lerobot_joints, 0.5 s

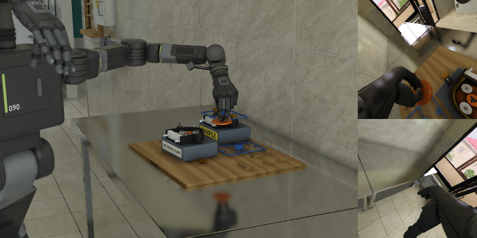R joints 113 42 -66 97 -99 105 -129, 462 -198 451, 0 0 -100, 100 0 0, 96, tips 15 -12 123, 21 106 124, 4 106 125, -13 107 122, -28 104 102. L joints 81 101 -84 74 127 -72 -70, 305 634 158, 0 1 -100, -81 59 1, 6, tips 15 -36 124, 24 -56 125, 6 -58 125, -10 -42 56, -22 -42 51. Torso joints 360. Camera 1436 -937 616, -63 74 -23, 77 64 -2
{"right_j1.pos": 112.6, "right_j2.pos": 42.3, "right_j3.pos": -65.7, "right_j4.pos": 96.8, "right_j5.pos": -99.3, "right_j6.pos": 105.2, "right_j7.pos": -129.0, "right_grip.pos": 100, "right_thumb_x.pos": 14.9, "right_thumb_y.pos": -12.0, "right_thumb_z.pos": 123.1, "right_index_x.pos": 21.1, "right_index_y.pos": 105.6, "right_index_z.pos": 124.2, "right_middle_x.pos": 3.9, "right_middle_y.pos": 106.3, "right_middle_z.pos": 125.3, "right_ring_x.pos": -12.6, "right_ring_y.pos": 106.7, "right_ring_z.pos": 121.6, "right_little_x.pos": -28.2, "right_little_y.pos": 104.4, "right_little_z.pos": 102.2, "left_j1.pos": 80.5, "left_j2.pos": 100.9, "left_j3.pos": -84.1, "left_j4.pos": 73.8, "left_j5.pos": 126.7, "left_j6.pos": -71.6, "left_j7.pos": -69.9, "left_grip.pos": 7, "left_thumb_x.pos": 14.7, "left_thumb_y.pos": -35.8, "left_thumb_z.pos": 123.9, "left_index_x.pos": 23.7, "left_index_y.pos": -56.3, "left_index_z.pos": 125.3, "left_middle_x.pos": 5.7, "left_middle_y.pos": -58.1, "left_middle_z.pos": 124.7, "left_ring_x.pos": -10.0, "left_ring_y.pos": -42.2, "left_ring_z.pos": 56.2, "left_little_x.pos": -21.9, "left_little_y.pos": -42.1, "left_little_z.pos": 50.9, "t1.pos": 359.9}

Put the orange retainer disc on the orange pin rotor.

{"right_j1.pos": 112.6, "right_j2.pos": 42.3, "right_j3.pos": -65.8, "right_j4.pos": 96.8, "right_j5.pos": -99.3, "right_j6.pos": 105.1, "right_j7.pos": -129.0, "right_grip.pos": 100, "right_thumb_x.pos": 14.9, "right_thumb_y.pos": -12.0, "right_thumb_z.pos": 123.1, "right_index_x.pos": 21.1, "right_index_y.pos": 105.6, "right_index_z.pos": 124.3, "right_middle_x.pos": 3.9, "right_middle_y.pos": 106.3, "right_middle_z.pos": 125.3, "right_ring_x.pos": -12.6, "right_ring_y.pos": 106.7, "right_ring_z.pos": 121.6, "right_little_x.pos": -28.2, "right_little_y.pos": 104.3, "right_little_z.pos": 102.2, "left_j1.pos": 82.6, "left_j2.pos": 115.3, "left_j3.pos": -91.6, "left_j4.pos": 87.8, "left_j5.pos": 130.9, "left_j6.pos": -76.4, "left_j7.pos": -85.4, "left_grip.pos": 0, "left_thumb_x.pos": 15.9, "left_thumb_y.pos": -47.1, "left_thumb_z.pos": 120.2, "left_index_x.pos": 22.2, "left_index_y.pos": -49.7, "left_index_z.pos": 123.0, "left_middle_x.pos": 5.5, "left_middle_y.pos": -52.6, "left_middle_z.pos": 122.4, "left_ring_x.pos": -10.4, "left_ring_y.pos": -41.7, "left_ring_z.pos": 56.8, "left_little_x.pos": -21.5, "left_little_y.pos": -42.1, "left_little_z.pos": 50.7, "t1.pos": 359.8}
